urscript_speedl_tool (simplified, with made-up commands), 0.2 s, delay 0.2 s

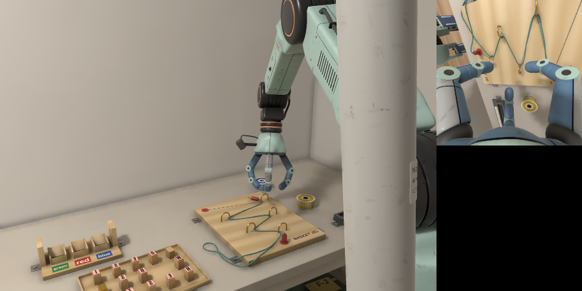R 131 436 954, -6 95 -31, 17 32 93, 60, tips 0 -38 140, 33 19 140, -33 19 140. Base. Camera 548, -1 31 95, 100 2 0

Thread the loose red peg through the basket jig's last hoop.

speedl(in_tool([0.009, 0.068, -0.021, -0.19, -0.09, -1.26]), a=5)
rq_move(147)
set_thumb([0.000, 0.000, 0.000])
set_index([0.000, 0.000, 0.000])
set_middle([0.000, 0.000, 0.000])
set_base([0.000, 0.000, 0.00])
